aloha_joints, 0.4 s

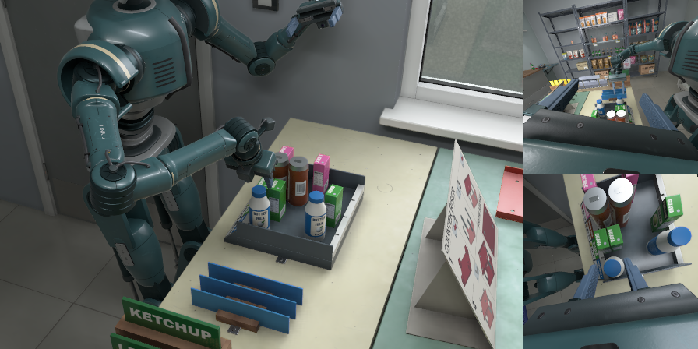R joints 73 54 -82 119 -90 65 -27, 388 -110 193, 1 46 -89, 100 -2 0, 46. L joints 26 36 20 107 -56 96 -61, 389 249 433, 6 -100 -7, -93 -3 -36, 110. Torso joints 485. Base. Camera 881 -1291 1152, -31 74 -59, 93 37 -1
[0.459, 0.622, 0.341, 1.859, -0.973, 1.679, -1.059, 1.00, 1.274, 0.942, -1.439, 2.082, -1.564, 1.130, -0.468, 0.42, 0.485, 0.000, 0.000, 0.000]

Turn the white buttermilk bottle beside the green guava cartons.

[0.459, 0.622, 0.342, 1.859, -0.972, 1.680, -1.059, 1.00, 1.223, 0.928, -1.469, 2.056, -1.622, 1.089, -0.492, 0.42, 0.485, 0.000, 0.000, 0.000]
